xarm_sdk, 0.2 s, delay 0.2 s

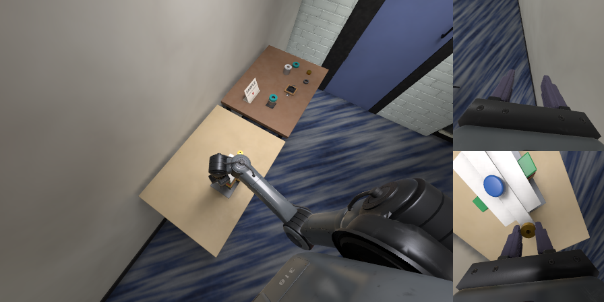R 396 -166 194, 0 0 -100, -99 13 0, 29. L 305 766 418, 3 65 -76, 100 -4 0, 54. Base. Head -41 65. Camera 206 -39 1020, 32 -27 -91, -65 -76 0
right.set_servo_cartesian([396.4, -165.6, 193.6, -179.8, -0.2, -97.5])
right.set_gripper_position(260)
left.set_servo_cartesian([304.6, 765.8, 418.1, 180.0, -40.7, 87.7])
left.set_gripper_position(488)
base.move(0.0, 0.0, 0.0)
head.move(-40.8, 65.3)

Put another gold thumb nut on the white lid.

right.set_servo_cartesian([396.3, -166.1, 190.5, -179.8, -0.2, -97.5])
right.set_gripper_position(3)
left.set_servo_cartesian([304.4, 765.8, 418.2, 180.1, -40.6, 87.5])
